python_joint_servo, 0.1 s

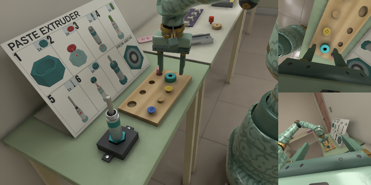R joints 36 28 0 142 -119 81 -19, 400 -96 328, 36 93 -7, 92 -37 -16, 110. L joints -55 133 48 112 -105 76 129, 463 261 67, 2 4 -100, 100 3 2, 56. Torso joints 291. Base. Camera 316 859 478, 32 -71 -63, -94 -34 -9
right.servo_j([0.632, 0.492, -0.006, 2.478, -2.069, 1.408, -0.333])
right.gripper.move(0.110)
left.servo_j([-0.962, 2.322, 0.839, 1.959, -1.835, 1.322, 2.243])
left.gripper.move(0.056)
torso.move(0.291)
base.move(0.000, 0.000, 0.000)

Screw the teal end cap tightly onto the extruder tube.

right.servo_j([0.635, 0.492, -0.005, 2.480, -2.068, 1.409, -0.330])
left.servo_j([-1.006, 2.336, 0.872, 1.924, -1.796, 1.296, 2.301])
